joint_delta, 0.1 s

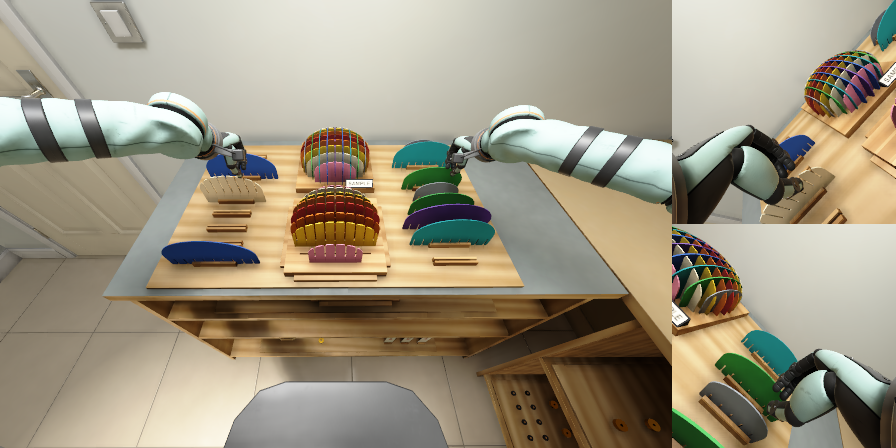R joints 78 70 -73 93 72 -59 71, 627 -289 977, 12 0 -99, 99 0 12, 10, tips 12 27 104, 18 50 105, 3 49 106. L joints 100 70 -96 106 75 -60 88, 583 218 1011, 10 -2 -100, -99 3 -10, 8, tips 13 -24 104, 17 -45 103, 5 -43 99. Torso joints 250. Base. Head 0 45. Camera 136 0 1369, 62 0 -78, 0 -100 0

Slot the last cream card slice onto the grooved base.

R500500500500500500500499t500501500i500500500m500500500 L493515479441498557434499t500500500i500500500m500500500 B500500500 E500500
